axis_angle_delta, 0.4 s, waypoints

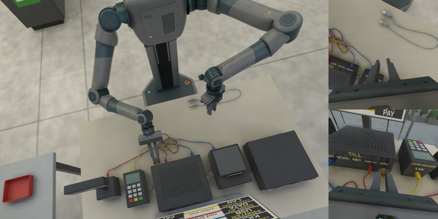R 738 -202 898, 82 0 -57, 0 -100 0, 14. L 567 156 1008, 20 0 -98, -51 85 -11, 26. Base. Camera 952 -88 2010, -42 0 -91, 22 97 -10

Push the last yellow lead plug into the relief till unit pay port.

right position: 0.8 0.0 0.0; rotation: 0.18 -0.98 -0.08 0.2; gripper: 0.0
left position: 0.1 0.0 0.0; rotation: -0.75 -0.66 -0.06 0.4
base: 0.0 0.0 0.0
